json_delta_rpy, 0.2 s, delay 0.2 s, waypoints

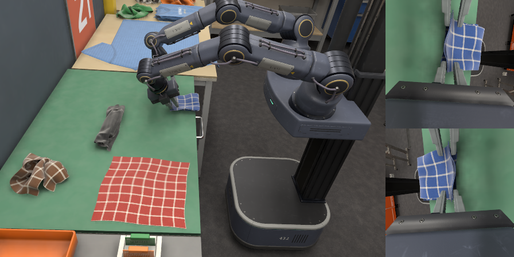R 564 -56 769, -41 37 -83, 90 1 -44, 16. L 564 45 768, -40 -37 -83, -90 1 43, 17. Base. Camera 552 1060 1443, -6 -79 -61, -100 1 7

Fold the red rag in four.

{"right": {"position": {"x": 19.8, "y": -10.3, "z": 30.0}, "rotation": {"roll": -1.2, "pitch": -6.5, "yaw": 0.1}}, "left": {"position": {"x": 20.1, "y": 9.7, "z": 30.0}, "rotation": {"roll": 1.4, "pitch": -5.5, "yaw": 0.2}}, "base": {"forward": 0.6, "left": 0.3, "turn_left": 0.0}}
